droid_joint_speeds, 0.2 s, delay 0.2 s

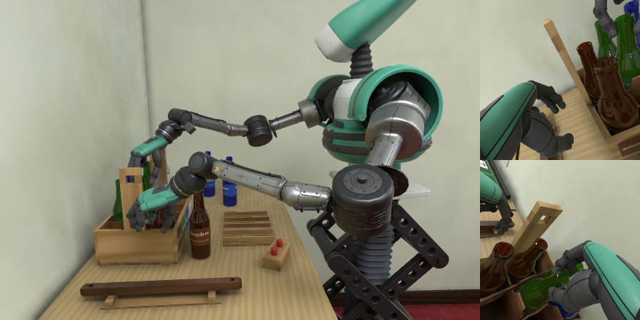R joints 71 11 -53 65 49 -61 5, 666 26 983, 12 8 -99, 80 58 14, 20, tips 15 28 124, 24 63 126, 6 64 126, -10 43 56, -22 42 50. L joints 49 49 -50 99 36 -52 50, 612 192 914, 20 -19 -96, -98 -1 -21, 42, tips 15 -18 124, 24 -75 125, 6 -75 126, -10 -40 66, -21 -39 60. Torso joints 275. Base. Camera 418 922 1238, -3 -98 -21, -100 4 -1

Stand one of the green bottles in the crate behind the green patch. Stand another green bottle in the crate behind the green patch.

[0.01, -0.02, 0.00, -0.05, 0.02, -0.01, -0.02, 0.73, -0.001, -0.011, 0.001, 0.001, 0.010, 0.001, 0.000, 0.011, 0.001, 0.000, 0.000, 0.000, 0.000, 0.000, 0.000, 0.00, -0.01, 0.00, -0.01, 0.00, 0.00, -0.01, 0.56, 0.000, 0.000, 0.000, 0.000, 0.000, 0.000, 0.000, 0.000, 0.000, 0.000, 0.000, 0.000, 0.000, 0.000, 0.000, 0.000, 0.000, 0.000, 0.00]
